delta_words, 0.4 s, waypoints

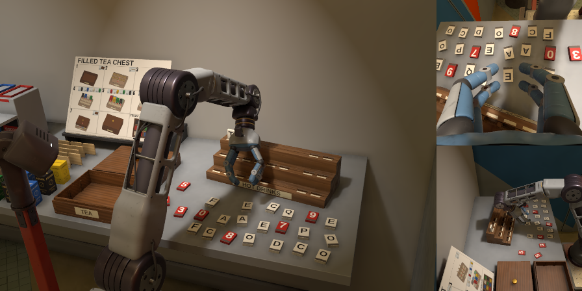R 39 646 1092, -7 75 -66, -97 10 22, 34, tips 18 -25 147, 18 24 146, -18 25 147, -18 -25 147. Base. Camera 1510, -2 44 90, 100 6 0

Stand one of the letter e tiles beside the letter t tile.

R right 8 down 52 near 16 tipnear 14 cw 1 tipleft 9 open 1t500500499i500500500m500500500r500500500 B500500500
